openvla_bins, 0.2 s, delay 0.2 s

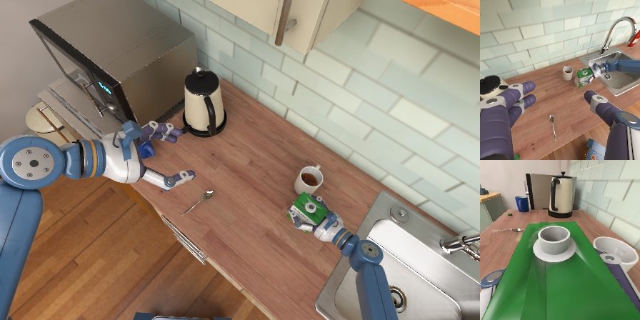R 192 140 845, -62 -52 58, 75 -60 27, 40, tips 0 -37 144, 12 18 146, -12 22 147. L -119 -10 522, 71 -5 70, 41 84 -36, 75, tips 0 46 145, 12 -45 147, -12 -46 146. Camera 1830, 6 -48 -87

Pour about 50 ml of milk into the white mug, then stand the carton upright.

119 131 134 127 121 121 51 128 128 128 128 128 128 128 128 128 128 128 128 128 128 128 151 128 128 128 128 128 128 128 128 128
